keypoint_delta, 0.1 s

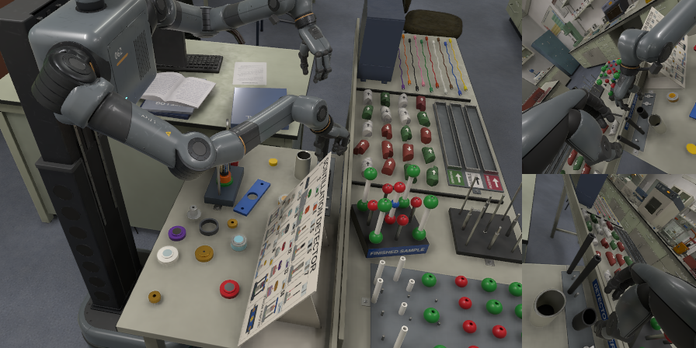R 216 822 1045, 0 100 -1, 82 0 57, 49, tips 17 14 123, 26 79 125, 6 80 125, -13 41 67. L 163 647 1205, 1 100 0, -63 1 78, 36, tips 17 -21 124, 26 -73 125, 6 -73 125, -13 -40 66. Base. Camera 958, 1 66 75, 100 -2 0

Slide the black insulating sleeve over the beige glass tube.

R499511500503500503496500498t500500500i500500500m500500500r500500500 L499500500t500500500i500500500m500500500r500500499 B500500500
